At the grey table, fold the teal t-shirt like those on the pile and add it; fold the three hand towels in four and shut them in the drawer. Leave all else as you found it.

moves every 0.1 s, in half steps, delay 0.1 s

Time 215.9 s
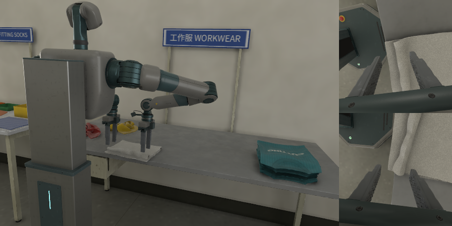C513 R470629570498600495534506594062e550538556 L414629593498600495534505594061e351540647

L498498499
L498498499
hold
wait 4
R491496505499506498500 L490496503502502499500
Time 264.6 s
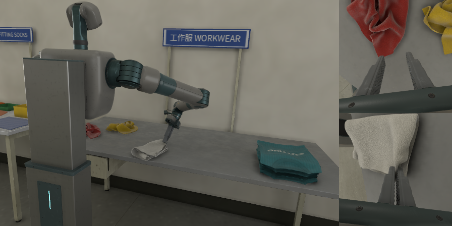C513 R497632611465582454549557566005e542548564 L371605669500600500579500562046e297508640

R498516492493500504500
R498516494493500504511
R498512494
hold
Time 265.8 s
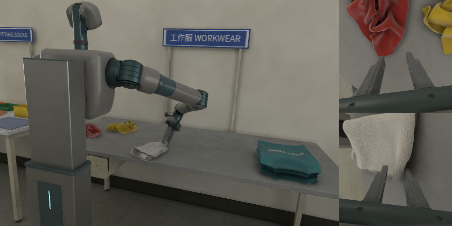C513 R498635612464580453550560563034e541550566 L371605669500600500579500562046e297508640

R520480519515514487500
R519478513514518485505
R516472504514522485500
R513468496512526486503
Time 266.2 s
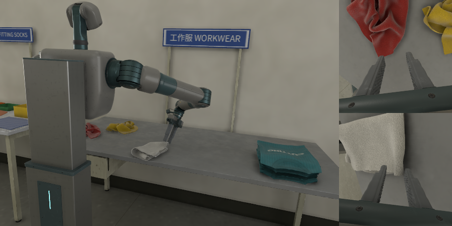C513 R501631615467587464561549562039e546546560 L371605669500600500579500562046e297508640

R512462490514530485500
R510462484514532485504
R509466481514534483500
R504472478512536484500
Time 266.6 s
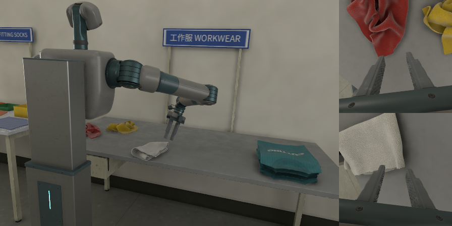C513 R503625613470593478576537553046e552540550 L371605669500600500579500562046e297508640

R498482478511538486500
R493490475507540488500
R489496470503542491500
R485498465502542491500
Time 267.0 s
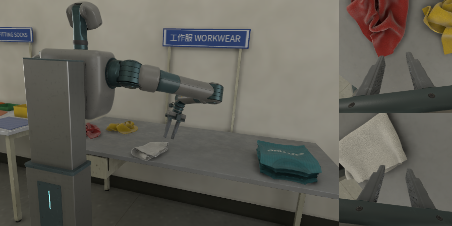C513 R503623609474596489589528535046e556538542 L371605669500600500579500562046e297508640

R484500459502542491500
R480500454502542491500
R479502450502542491500
R476502449502540491500e509496466
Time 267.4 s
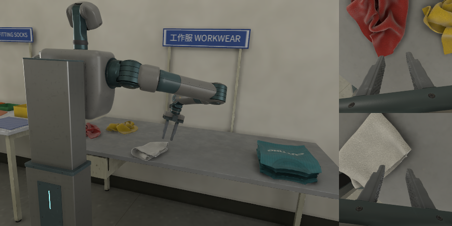C513 R500624602477597496597523512046e559537534 L371605669500600500579500562046e297508640

R476502449502538491500e509492468
R476502449502536493500
R476504449502532493500
R476504449500530494500
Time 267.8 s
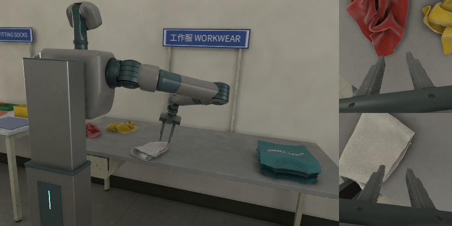C513 R496624593482598502598518490046e560536528 L371605669500600500579500562046e297508640

R477504453500528494500
R479504458501524496500
R481504464501520496500
R484502469499516496500
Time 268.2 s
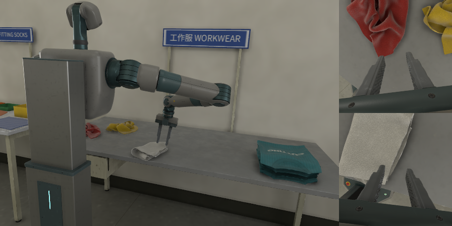C513 R493625586486599505596515476046e560538524 L371605669500600500579500562046e297508640

R490500480499510498500
hold
hold
hold
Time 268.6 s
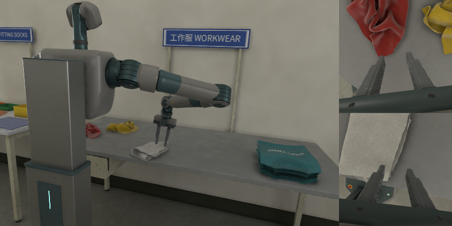C513 R491626584487599505595514471046e560538524 L371605669500600500579500562046e297508640

R493504498500502500500
R490512501500506500500
R484520503500510500500
R480524504500514500500
R478530504500516500500
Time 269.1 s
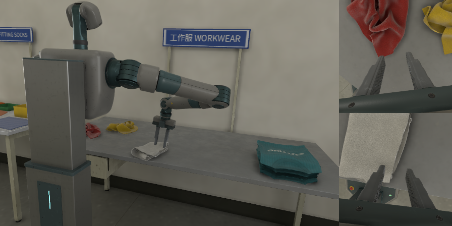C513 R490628584487599506594514468046e560540525 L371605669500600500579500562046e297508640

R480534504498516499503
R485538505498516499500
R490538501500516500500
R494538500500512500500
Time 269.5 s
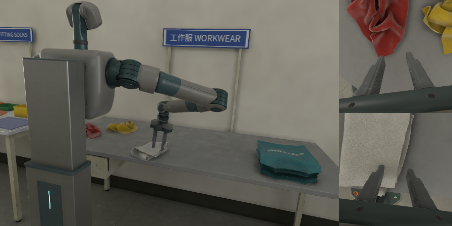C513 R487635585488599506590514458049e558545529 L371605669500600500579500562046e297508640

R498534499e494516508
R498528499e495512510
R500522500e496508507
R499514498e497504505
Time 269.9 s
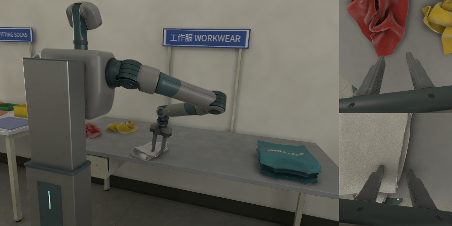C513 R486640585488599506588514455049e557548529 L371605669500600500579500562046e297508640

R499506498
hold
hold
R498500499501500502494
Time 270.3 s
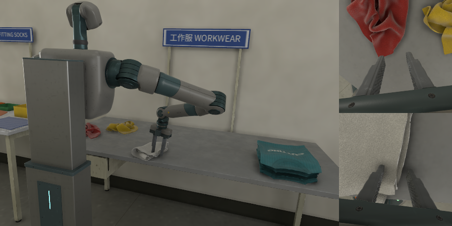C513 R486641585488599506588514455049e557548530 L371605669500600500579500562046e297508640

R496500501502500501490
R494500502503500503500
R492498502503500503493
R492498502501500504500
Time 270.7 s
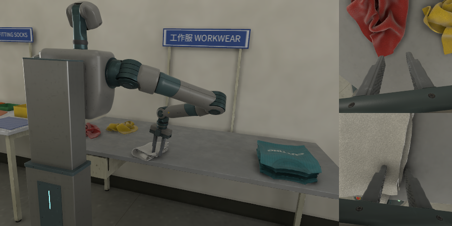C513 R486641586486599507588516456032e557548529 L371605669500600500579500562046e297508640

R492498500502500506496
R492500502502500506500
R494500502504500507495
R492498502504500507500
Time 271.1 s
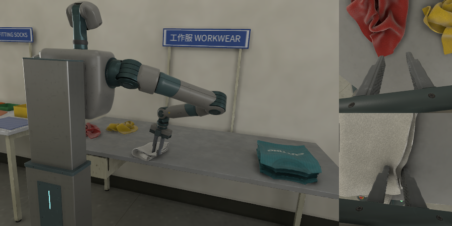C513 R484641586483598508588519456023e557548528 L371605669500600500579500562046e297508640

R492498502504500507495
R492498502505500509500
R492500502505500511494
R492500500508500512500
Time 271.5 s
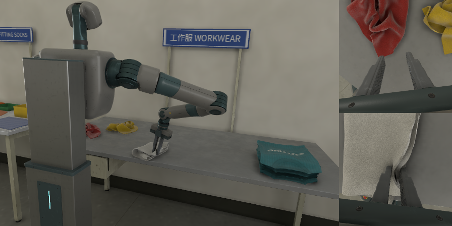C513 R483641587478597511586525456013e558547525 L371605669500600500579500562046e297508640

R494500500508500514500
R494498500
hold
hold
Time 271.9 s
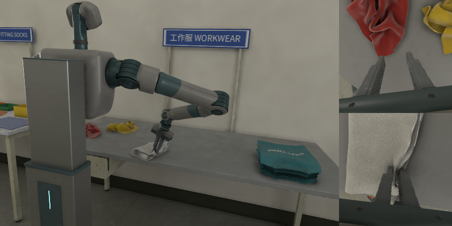C513 R483641587472595514585532457013e558547522 L371605669500600500579500562046e297508640

R498500501500500500494
R499500498500500500494
R499500498
hold
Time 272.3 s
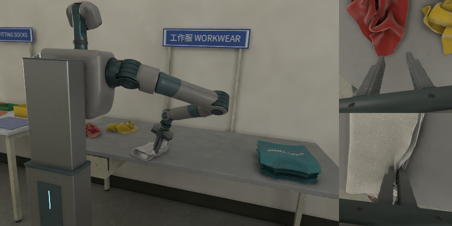C513 R482641587471595514585532457008e559546522 L371605669500600500579500562046e297508640

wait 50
R499496498
R500490500500500500500
R498484501501500502500
R498480501
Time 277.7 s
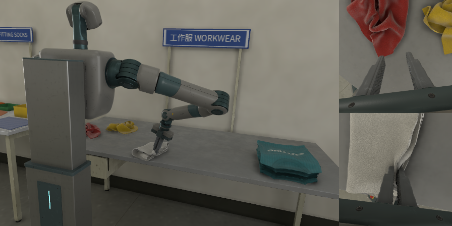C513 R483640587471595515585532458008e559546521 L371605669500600500579500562046e297508640

R498476501
R496474501502500501500
R496472499503500503500
R494472500
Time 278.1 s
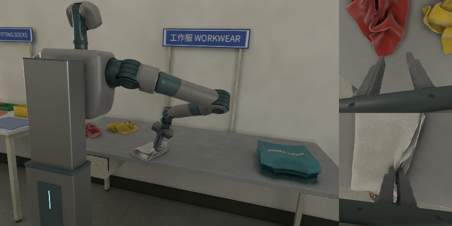C513 R482637588470594515584533458007e559545521 L371605669500600500579500562046e297508640

R494472500501500504500
R492472502501500504500
R492472502501500504500
R490474503501500504500
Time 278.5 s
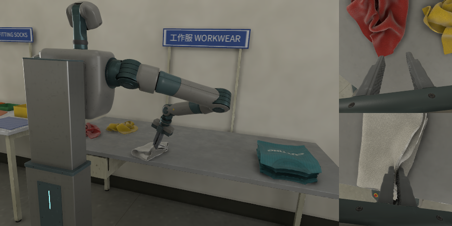C513 R481632588468593516583536458007e560542519 L371605669500600500579500562046e297508640

R488478502504504505500
R485482498504506505500
R479484492504510505500
R475486485504510505500
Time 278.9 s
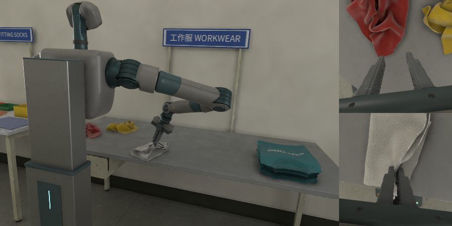C513 R480629588466592518582538457007e560542519 L371605669500600500579500562046e297508640

R473488481504512505500
R475490478504512507500
R477494478504512507500
R482498480505510509500
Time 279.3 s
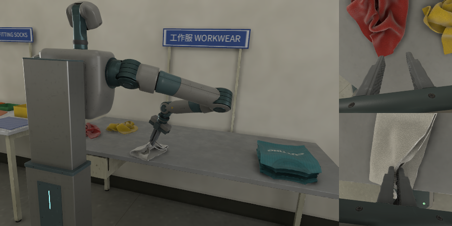C513 R475627585465591522577542452007e560542515 L371605669500600500579500562046e297508640

R484502480505508509500
R488504483505508511500
R488506483505508509500e502496480
R489508484505506509500
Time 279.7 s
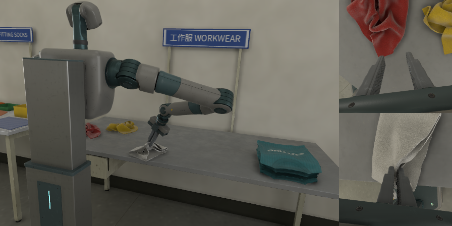C513 R473627582461588527572547449007e561542510 L371605669500600500579500562046e297508640

R490508486504506507500
R492508488504506507500
R493508490
R495508491504504505500
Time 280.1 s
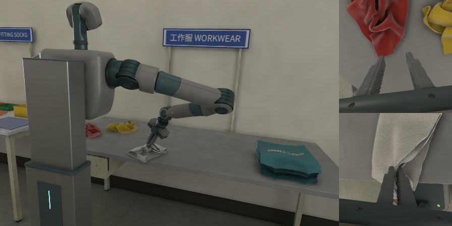C513 R472629580459586531568551448007e561542508 L371605669500600500579500562046e297508640

R496504495
hold
hold
hold
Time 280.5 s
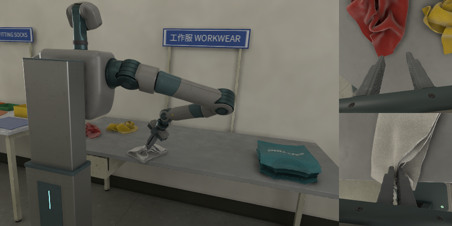C513 R471630580457585532567553448007e561543507 L371605669500600500579500562046e297508640

R496502495501502502500
R495504491501504502500
R496508487502506501500
R495512483503508503500
R497516482504510505500
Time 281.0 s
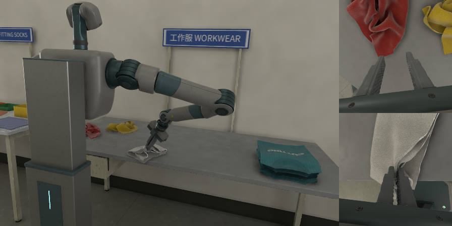C513 R471631578458584534565554446007e560543505 L371605669500600500579500562046e297508640

R497518484504510505500
R498520488504510505500
R499520490504508505500
R500518492503506503500
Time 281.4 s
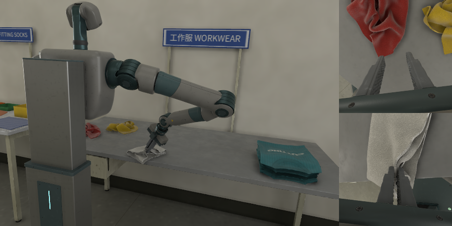C513 R471635576457582538560557444007e560545502 L371605669500600500579500562046e297508640

R500514494502504501509
R499508496502502501500
hold
hold
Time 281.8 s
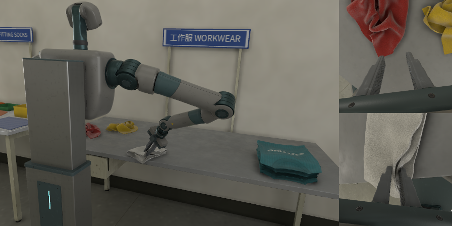C513 R471637575457581540558559444016e559545500 L371605669500600500579500562046e297508640

R499498498500500500510
hold
hold
R506494492498500499500
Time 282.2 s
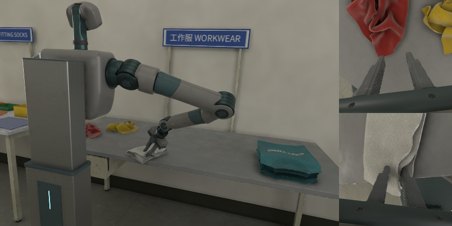C513 R471637575457581540558559444026e559545500 L371605669500600500579500562046e297508640

R514490483495500497504
R524484476492500494500
R534478473489500493504
R547472475484498490500
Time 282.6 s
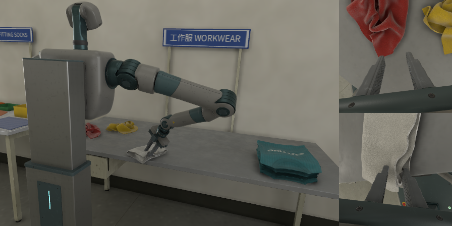C513 R474635573458583537559556442034e560543499 L371605669500600500579500562046e297508640

R556466483480496489504
R563462494476496489500
R564460506474496489503
R558456520475498487500
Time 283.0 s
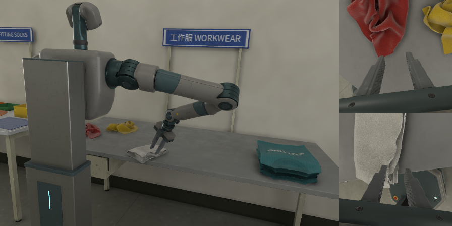C513 R485629571464590525564543436041e562534497 L371605669500600500579500562046e297508640

R548456529476498484500e506492546
R541458538480498483500e505498559
R539460545484498482500
R536462550488498481500
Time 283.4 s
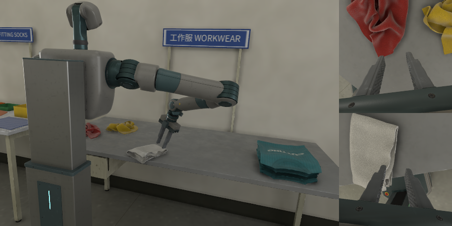C513 R493622577472595513568529433041e562533504 L371605669500600500579500562046e297508640

R535464552488500481503
R530468552490500482500
R528472550492500486500
R523478543492500488500
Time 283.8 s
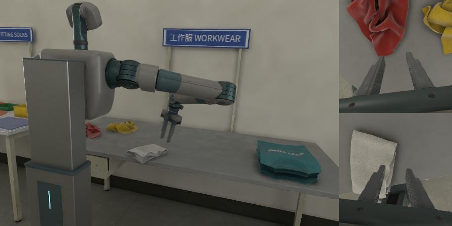C513 R499616586482598507571518431044e562534515 L371605669500600500579500562046e297508640

R517482535495500489500
R511488522
hold
hold
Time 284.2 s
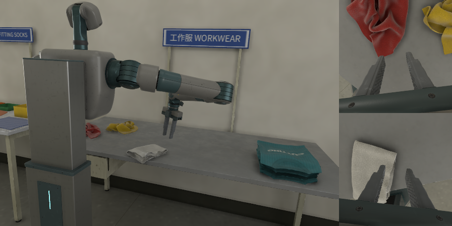C513 R502614591487599504571513431044e561534521 L371605669500600500579500562046e297508640

R499498498500500500500
hold
hold
B503501500
B511503500
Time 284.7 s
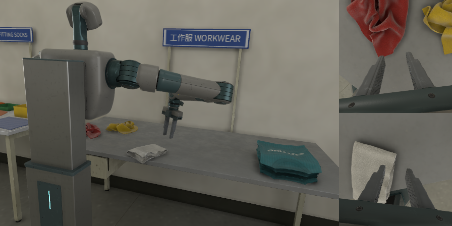C513 R502614591487599504571513431044e561534522 L371604669500600500579500562046e297508640

R498500501 B522505500
B532507500
B541509500
B547511499
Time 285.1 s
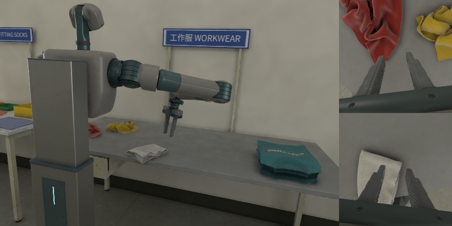C513 R502614602486599504571513431044e562534530 L372604680500600500579500562046e298508649

B549512499
B548512500
B544510500
B538509500
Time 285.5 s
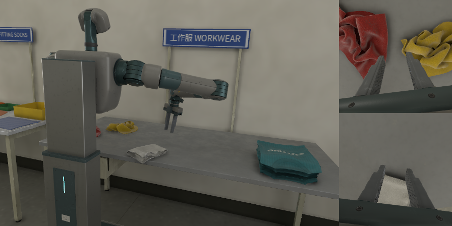C513 R504614626487599504571512431044e563534556 L373605705500600500579500562046e299508675

B530507500
B519504500
B508502500
hold
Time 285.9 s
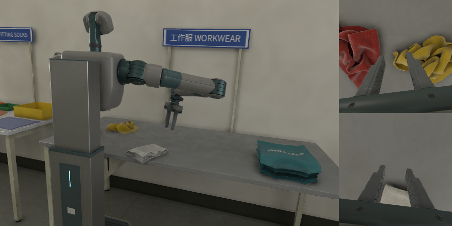C513 R504615636487599504571512431044e564534565 L374605714500600500579500562046e299508684

hold
hold
hold
hold
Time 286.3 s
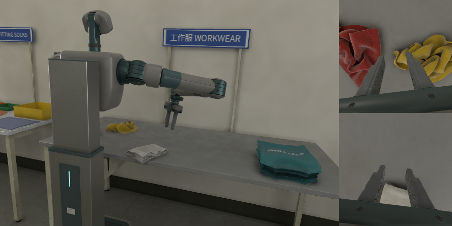C513 R504614635487599504571513431044e564534565 L374604713500600500579500562046e299508684

hold
hold
hold
hold
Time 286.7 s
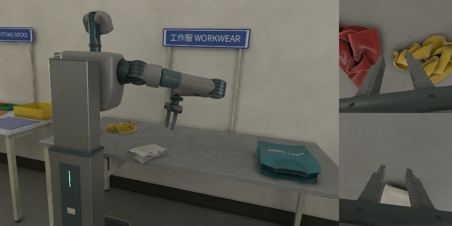C513 R504614635487599504571513431044e564534565 L374605713500600500579500562046e299508684

hold
hold
R483498505 L507498504
R466498510499500498500 L515498508
